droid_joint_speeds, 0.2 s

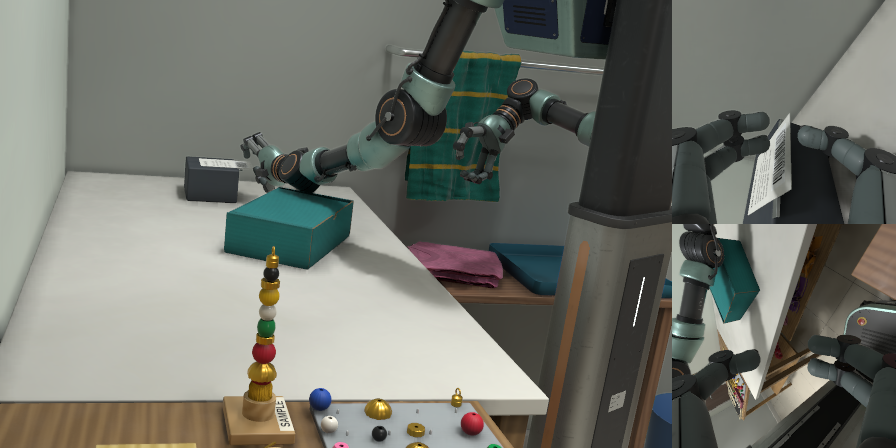R joints -16 1 116 52 -97 97, 322 -59 936, -3 77 -63, 2 -63 -78, 40, tips 0 -29 130, 12 28 131, -12 28 131. L joints 13 4 52 152 -21 -129, 678 239 883, 98 -14 -13, -17 -34 -92, 23, tips 0 21 129, 12 -20 130, -12 -20 130. Torso joints 828. Base. Camera -863 1291 1270, 73 -63 -27, -62 -77 11

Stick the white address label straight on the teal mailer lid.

[0.01, -0.01, 0.00, -0.01, -0.01, 0.00, 0.68, 0.000, 0.000, 0.000, 0.000, 0.000, 0.000, 0.000, 0.000, 0.000, 0.11, 0.09, -0.19, 0.02, -0.12, 0.02, 0.81, 0.000, 0.000, 0.000, 0.000, 0.000, 0.000, 0.000, 0.000, 0.000, 0.000, 0.000, 0.000, 0.00]
